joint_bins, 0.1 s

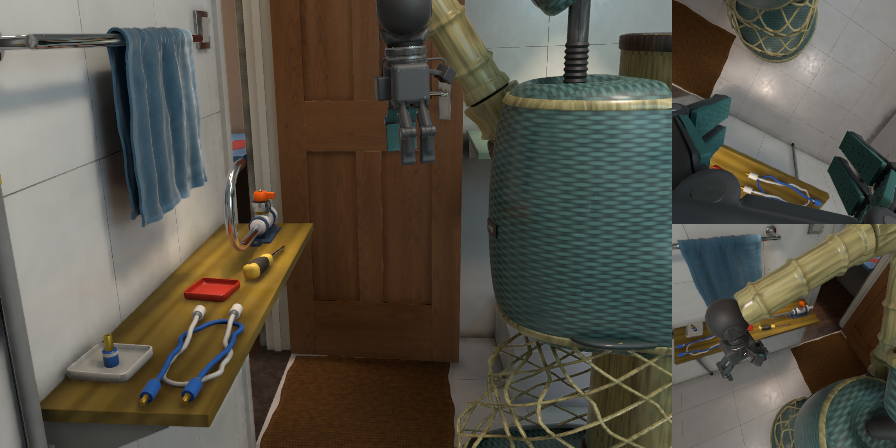R joints 149 8 74 112 -32 -70 82, 399 198 267, -3 -1 -100, -4 100 -1, 112. Torso joints 406. Base. Camera 573 1246 457, -5 -96 -27, -100 6 -4

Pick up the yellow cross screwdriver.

117 131 128 125 125 119 115 164 127 128 128 128
